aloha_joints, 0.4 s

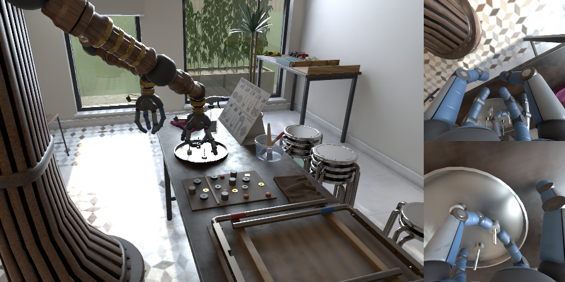R joints -17 54 -83 43 59 -69 33, 623 231 18, 0 0 -100, 86 50 0, 20, tips 0 -19 162, 121 0 174, 1 20 163, -121 0 174. L joints 84 60 -129 127 42 -82 -18, 397 289 109, 0 0 -100, -26 97 0, 40, tips 0 30 179, 30 0 179, 0 -30 179, -30 0 179. Torso joints 500. Base. Camera 307 -1192 685, 24 88 -40, 97 -26 1
[1.475, 1.044, -2.256, 2.213, 0.738, -1.435, -0.320, 0.21, 0.000, 0.030, 0.179, 0.030, 0.000, 0.179, 0.000, -0.030, 0.179, -0.030, 0.000, 0.179, -0.301, 0.946, -1.441, 0.746, 1.034, -1.200, 0.582, 0.10, 0.000, -0.019, 0.162, 0.121, 0.000, 0.174, 0.001, 0.020, 0.163, -0.121, 0.000, 0.174, 0.500, 0.000, 0.000, 0.000]

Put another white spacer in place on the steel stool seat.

[1.475, 1.044, -2.256, 2.213, 0.738, -1.435, -0.320, 0.21, 0.000, 0.030, 0.179, 0.030, 0.000, 0.179, 0.000, -0.030, 0.179, -0.030, 0.000, 0.179, -0.297, 0.946, -1.443, 0.754, 1.032, -1.201, 0.586, 0.10, 0.000, -0.020, 0.162, 0.121, 0.000, 0.174, 0.002, 0.020, 0.162, -0.122, 0.000, 0.175, 0.500, 0.000, 0.000, 0.000]
